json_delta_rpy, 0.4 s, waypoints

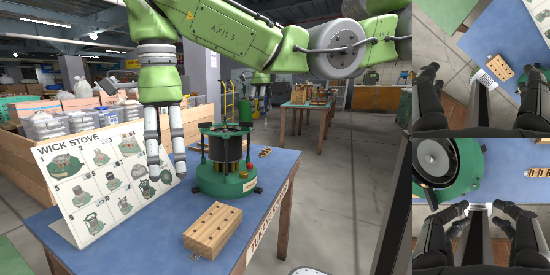R 381 -78 1062, -1 1 -100, -2 -100 -1, 43, tips 19 -30 146, 18 30 146, -18 29 146, -18 -30 146. L 384 471 1058, 0 0 -100, 68 -74 0, 126, tips 18 83 141, 18 -82 142, -18 -82 142, -18 83 142. Base. Camera 142 726 1186, 51 -82 -28, -85 -52 -4

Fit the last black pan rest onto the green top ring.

{"right": {"position": {"x": -16.7, "y": -101.5, "z": -10.5}, "rotation": {"roll": -0.9, "pitch": -0.6, "yaw": 0.0}, "grip": 0.35, "thumb": {"thumb_x": 0.0, "thumb_y": 0.6, "thumb_z": 0.0}, "index": {"index_x": 0.0, "index_y": 0.9, "index_z": -0.1}, "middle": {"middle_x": 0.0, "middle_y": 0.0, "middle_z": -0.1}, "ring": {"ring_x": 0.0, "ring_y": 0.6, "ring_z": -0.1}}, "left": {"position": {"x": 0.4, "y": 0.5, "z": -0.6}, "thumb": {"thumb_x": -0.1, "thumb_y": -0.1, "thumb_z": 0.0}, "index": {"index_x": 0.0, "index_y": -0.8, "index_z": 0.0}, "middle": {"middle_x": 0.0, "middle_y": -0.1, "middle_z": -0.1}, "ring": {"ring_x": 0.0, "ring_y": 0.1, "ring_z": -0.1}}}
